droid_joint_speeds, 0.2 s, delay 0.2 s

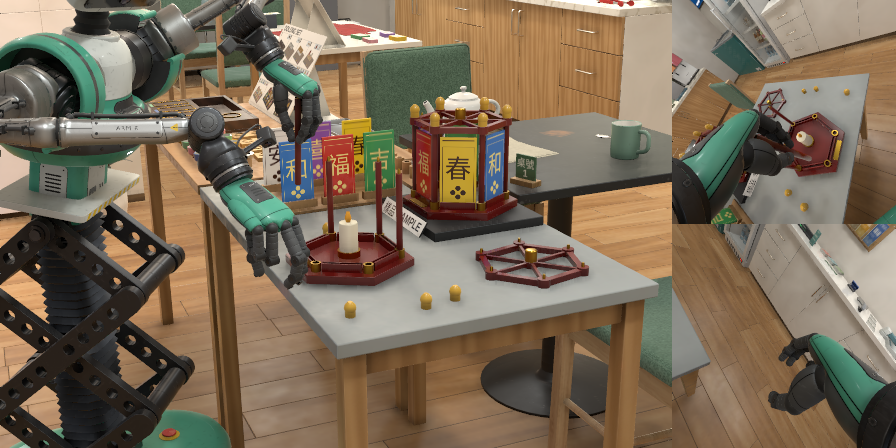R joints -20 92 27 110 59 -64 60, 512 -462 913, 1 -1 -100, 87 -50 2, 50, tips 15 14 124, 24 79 125, 6 80 125, -10 40 66, -22 39 59. L joints 131 29 -104 119 79 -70 82, 448 -22 1007, -1 0 -100, -97 22 1, 3, tips 15 -38 125, 24 -57 125, 6 -56 126, -10 -43 56, -22 -41 51. Torso joints 204. Base. Camera 830 -1666 1398, -18 93 -32, 98 18 -3

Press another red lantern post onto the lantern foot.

[-0.01, 0.01, -0.01, -0.02, 0.00, 0.03, 0.00, 0.47, 0.000, 0.000, 0.000, 0.000, 0.000, 0.000, 0.000, 0.000, 0.000, 0.000, 0.000, 0.000, 0.000, 0.000, 0.000, -0.28, -0.13, -0.26, 0.01, -0.49, 0.12, 0.31, 1.00, 0.000, 0.000, 0.000, 0.000, 0.000, 0.000, 0.000, 0.000, 0.000, 0.000, 0.000, 0.000, 0.000, 0.000, 0.000, 0.003, 0.000, 0.000, 0.00]
